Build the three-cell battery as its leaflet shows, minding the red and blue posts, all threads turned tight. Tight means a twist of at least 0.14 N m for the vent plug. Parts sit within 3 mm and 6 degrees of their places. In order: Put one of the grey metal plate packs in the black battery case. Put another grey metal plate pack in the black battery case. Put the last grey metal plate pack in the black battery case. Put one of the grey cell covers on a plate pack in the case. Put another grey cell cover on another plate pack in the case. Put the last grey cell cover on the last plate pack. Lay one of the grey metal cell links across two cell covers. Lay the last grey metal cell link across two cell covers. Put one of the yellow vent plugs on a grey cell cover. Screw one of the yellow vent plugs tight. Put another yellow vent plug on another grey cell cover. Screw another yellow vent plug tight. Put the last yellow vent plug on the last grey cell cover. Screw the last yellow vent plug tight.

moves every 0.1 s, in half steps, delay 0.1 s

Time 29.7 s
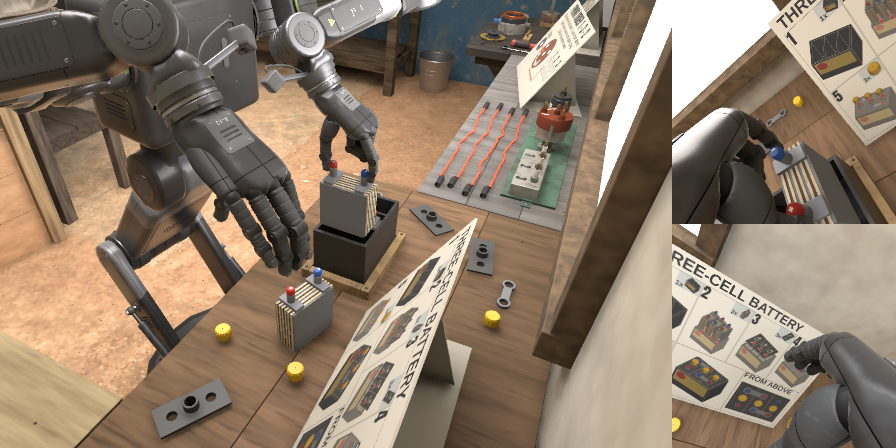C537 R479583357500600500581500442096t515488623i521606624m504606625r487607622l472604602e382547359 L506608432500600501411500545046t514494625i513413625m506455563r490457556l478458551e536547502

L499490503
hold
hold
L499492503
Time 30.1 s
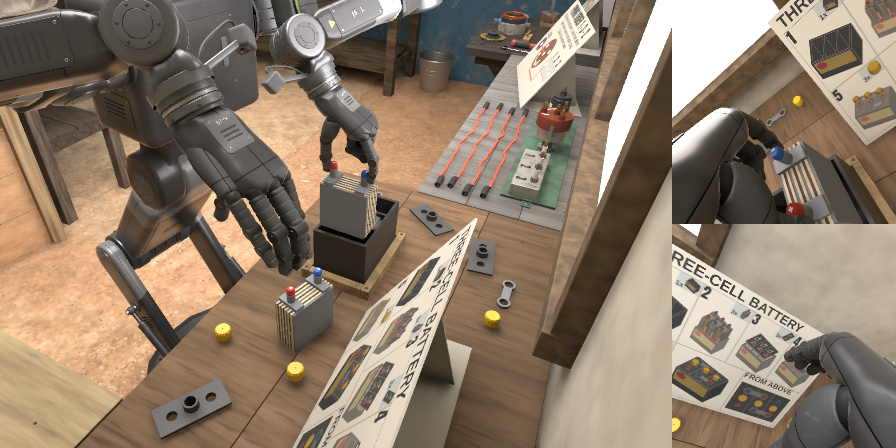C537 R479583357500600500581500442096t515488623i521606624m504606625r487607622l472604602e382547359 L506609432500600500411500545046t514494625i513413625m506455563r490457556l478458551e536548502

L498494501
L498494501
L498494501
L498494501499498498500
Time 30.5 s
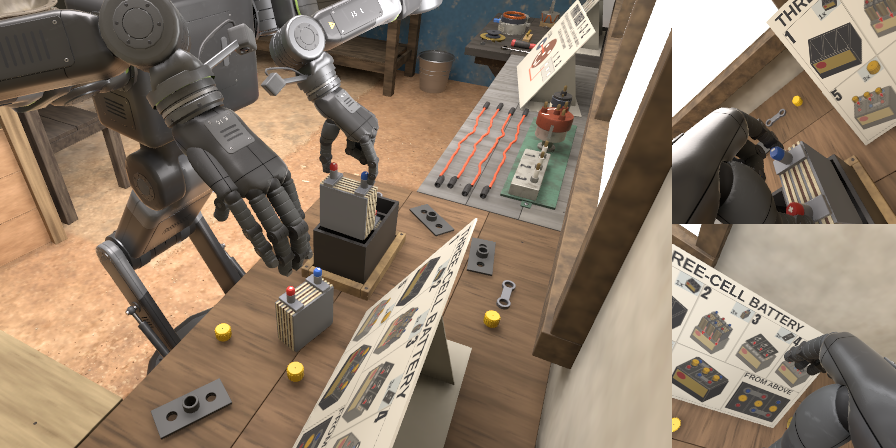C537 R479583358500600500581500442096t515488623i521606624m504606625r487607622l472604602e382547359 L506609432500600500411500546046t514494625i513413625m506455563r490457556l478458551e536548502

L498496501
L498496501
L499500503
L499502503500500500500e498500497
